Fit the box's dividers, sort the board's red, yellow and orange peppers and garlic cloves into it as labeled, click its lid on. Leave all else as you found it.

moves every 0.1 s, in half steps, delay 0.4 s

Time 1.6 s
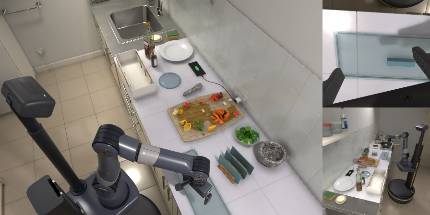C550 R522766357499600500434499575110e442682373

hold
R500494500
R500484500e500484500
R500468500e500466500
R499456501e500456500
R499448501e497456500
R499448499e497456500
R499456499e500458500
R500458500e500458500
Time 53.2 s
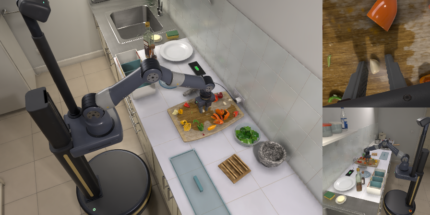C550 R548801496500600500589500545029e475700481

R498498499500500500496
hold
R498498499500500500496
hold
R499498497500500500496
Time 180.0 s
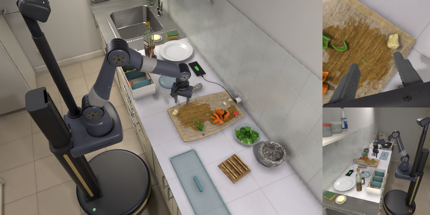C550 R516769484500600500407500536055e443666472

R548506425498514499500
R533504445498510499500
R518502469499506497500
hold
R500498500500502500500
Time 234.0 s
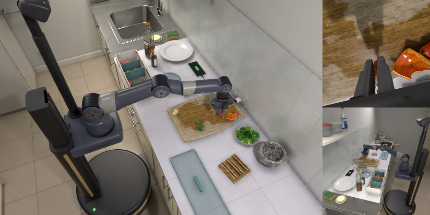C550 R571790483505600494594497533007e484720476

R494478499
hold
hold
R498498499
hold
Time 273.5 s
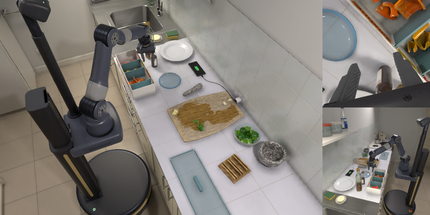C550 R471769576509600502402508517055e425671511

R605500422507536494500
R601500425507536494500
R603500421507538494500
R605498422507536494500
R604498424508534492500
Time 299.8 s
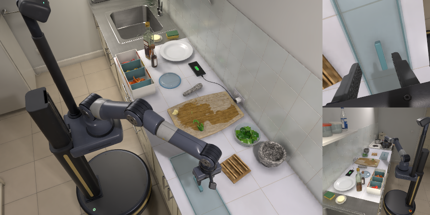C550 R533771371500600500407500463050e463702420

R484574537
R485582535
R486578527
R491570516
R498556505
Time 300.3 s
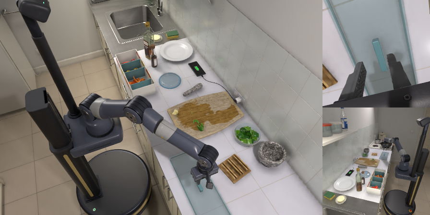C550 R531781376500600500407500464036e463699421

R499544502
R499530502
R497516501
hold
hold
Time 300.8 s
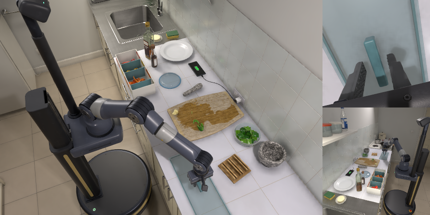C550 R529800381499600500407500464036e465702422

R498498499500500500464
hold
hold
hold
hold
hold
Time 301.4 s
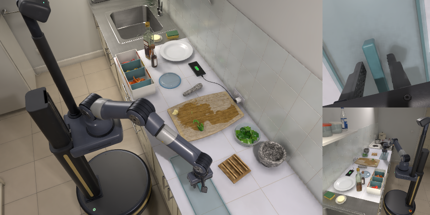C550 R529803381500600500407500464028e466704422

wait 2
R499480502
R499460502
R497438501
R497422503
R496404505
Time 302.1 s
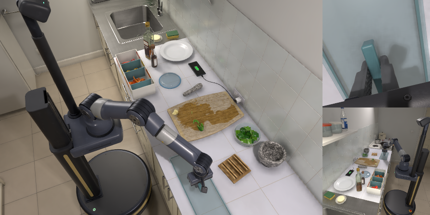C550 R529803381500600500407500464016e466704421

R492398512
R483412534
R471434560
R459454587
R450468607
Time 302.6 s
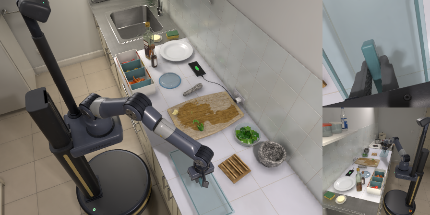C550 R529783381500600500407500464016e461693425

R444478615500500500500
R445484614
R444490617
R445494618
R447494614
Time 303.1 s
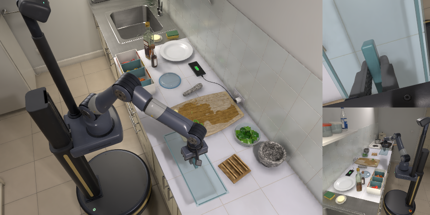C550 R521770399500600500407500464016e451677437

R446496616
R447498614
R446498616503498499500
R446498616
R446500616
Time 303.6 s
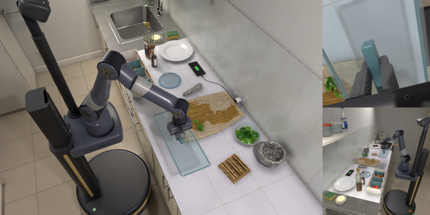C550 R505767433500600499407500464016e434662456

R449500615
R448498617
R446498616
R446498616
R448498617
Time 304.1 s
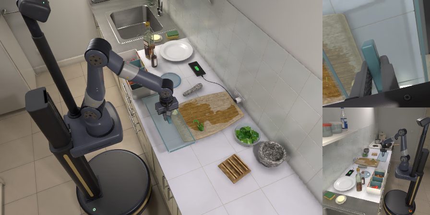C550 R492767462501600500407500463016e423657465

R451498616
R451498616
R448496617
R449496615
R448498617
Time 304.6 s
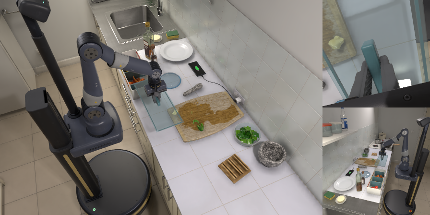C550 R478767493501600499407500463016e414655472

R450500618
R451500616
R448500617
R448500617
R451502616
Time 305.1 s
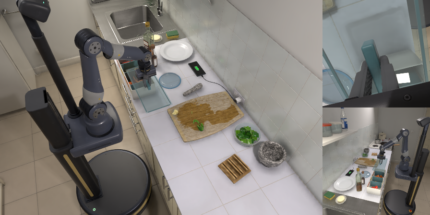C550 R463767525501600499407500463016e413656480

R451504616
R454504609
R459504593
R469504569
R482502547
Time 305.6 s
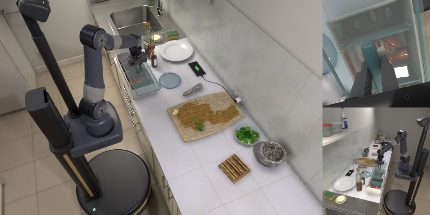C550 R449768556501600499407500463016e414660495

R491500525
R497498507502500501500
hold
hold
hold
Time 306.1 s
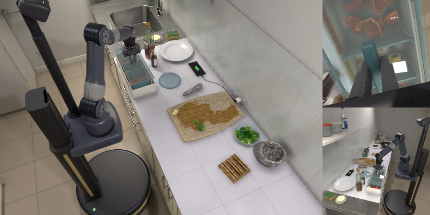C550 R439770578501600499407500463016e413666510

hold
R502498496
R502498495
hold
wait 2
R499514497
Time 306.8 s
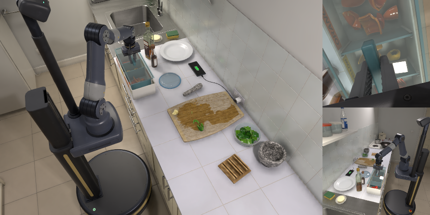C550 R439770579500600500407500463016e413667510

R498530499
R497534501
R498530499
R499522497
R501516498
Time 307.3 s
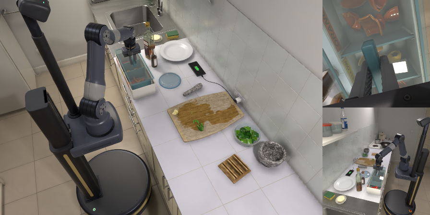C550 R439772579500600500407500463016e413667510

R501512498
R499508497
R499508497
R501510498
R501514498
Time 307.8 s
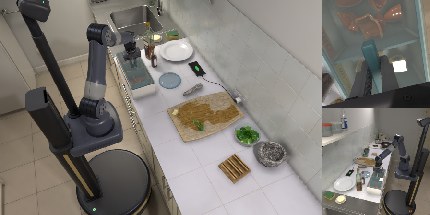C550 R439780579500600500407500463016e415670515

R501520498
R501526498
R501532498
R501534498
hold
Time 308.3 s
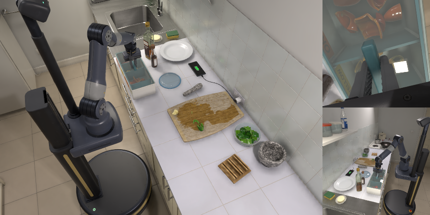C550 R439780579499600500407500463016e415670515

hold
R501524498
R499514497
R499504497
R499496497
hold
R501496498
